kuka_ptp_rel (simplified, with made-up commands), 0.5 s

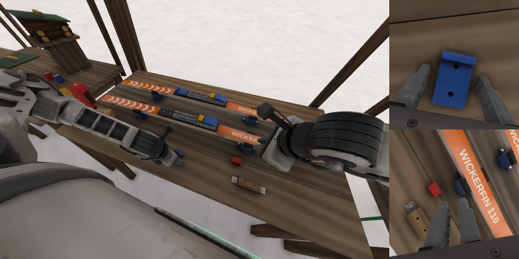R joints 65 39 -73 137 -130 91 11, 371 -69 192, 45 22 -87, 88 -25 39, 13. L joints 68 65 -116 133 -154 57 72, 307 208 17, 34 -12 -93, -33 -94 0, 62. Torso joints 471. Base. Head 23 52. Camera 110 29 518, 57 24 -78, 39 -92 0

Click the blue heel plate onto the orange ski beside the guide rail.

L: PTP_REL {A1 0.90, A2 0.69, A3 0.50, A4 1.19, A5 1.32, A6 0.86, A7 -0.51}
L: GRIP(27.7)
